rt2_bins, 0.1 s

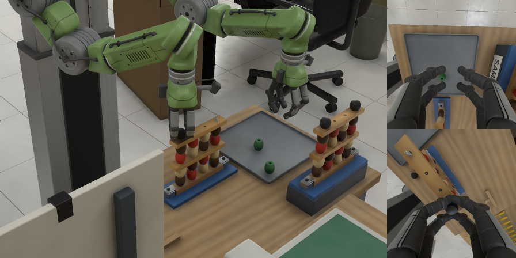R 471 -57 189, 0 0 -100, 82 -57 0, 0, tips 19 -4 146, 18 6 146, -18 5 147, -18 -2 145. L 509 292 131, 0 0 -100, 100 1 0, 22, tips 19 19 147, 18 -19 146, -18 -19 147, -18 19 146. Base. Camera 1361 -853 1019, -60 57 -57, 67 74 3

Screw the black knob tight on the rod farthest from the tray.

0 128 128 128 128 127 129 255 128 118 133 128 139 135 128 140 135 128 116 135 128 128 128 128 128 128 212 128 128 128 128 128 128 128 128 128 128 128 128 128 128 128
